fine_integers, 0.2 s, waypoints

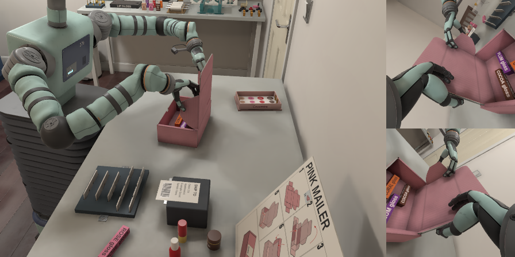R 595 -94 181, 38 18 -91, 42 84 34, 55, tips 12 6 104, 18 73 105, 3 73 105. L 595 110 182, 38 -17 -91, -44 83 -34, 45, tips 11 -9 105, 18 -67 106, 4 -67 106. Base. Camera 848 -1017 726, -21 80 -56, 97 26 1
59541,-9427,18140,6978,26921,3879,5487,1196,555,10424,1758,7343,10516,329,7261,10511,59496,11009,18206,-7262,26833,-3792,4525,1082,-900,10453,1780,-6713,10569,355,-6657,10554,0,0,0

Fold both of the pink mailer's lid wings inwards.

59151,-7521,18179,7680,26695,3742,5460,1392,670,10437,1754,7398,10498,344,7383,10524,59184,9148,18236,-7866,26631,-3677,4282,1256,-1009,10454,1781,-6871,10570,323,-6794,10534,5,0,-4
